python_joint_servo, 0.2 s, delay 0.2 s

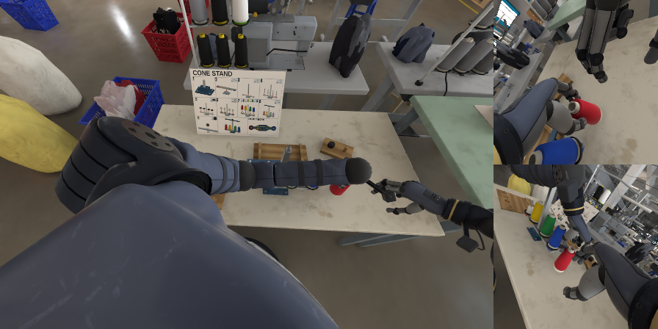R joints 47 39 -57 70 115 -63 -71, 550 -148 159, -9 35 -93, 20 93 32, 60, tips 15 9 125, 24 84 125, 7 84 125, -10 40 66, -21 39 59. L joints 31 2 -49 85 -2 -79 47, 557 -29 116, -1 0 -100, -100 5 1, 37, tips 15 -19 124, 24 -71 125, 6 -71 125, -10 -40 62, -21 -39 56. Torso joints 770. Base. Head 44 60. Camera 99 46 724, 36 35 -87, 70 -72 0
right.servo_j([0.824, 0.683, -0.986, 1.225, 2.012, -1.108, -1.239])
right.gripper.move(0.060)
right.move_thumb(0.015, 0.009, 0.125)
right.move_index(0.024, 0.084, 0.125)
right.move_middle(0.007, 0.084, 0.125)
right.move_ring(-0.010, 0.040, 0.066)
right.move_little(-0.021, 0.039, 0.059)
left.servo_j([0.542, 0.031, -0.849, 1.483, -0.034, -1.374, 0.817])
left.gripper.move(0.037)
left.move_thumb(0.015, -0.019, 0.124)
left.move_index(0.024, -0.071, 0.125)
left.move_middle(0.006, -0.071, 0.125)
left.move_ring(-0.010, -0.040, 0.062)
left.move_little(-0.021, -0.039, 0.056)
torso.move(0.770)
base.move(0.000, 0.000, 0.000)
head.move(0.769, 1.048)

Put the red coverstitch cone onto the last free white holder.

right.servo_j([0.824, 0.682, -0.986, 1.224, 2.012, -1.108, -1.240])
right.move_thumb(0.015, 0.010, 0.125)
right.move_middle(0.007, 0.085, 0.125)
left.servo_j([0.544, 0.161, -0.857, 1.833, 0.164, -1.521, 0.626])
left.gripper.move(0.023)
left.move_thumb(0.016, -0.033, 0.122)
left.move_index(0.023, -0.063, 0.124)
left.move_middle(0.006, -0.064, 0.123)
left.move_ring(-0.010, -0.040, 0.059)
left.move_little(-0.021, -0.039, 0.053)
head.move(0.767, 1.047)
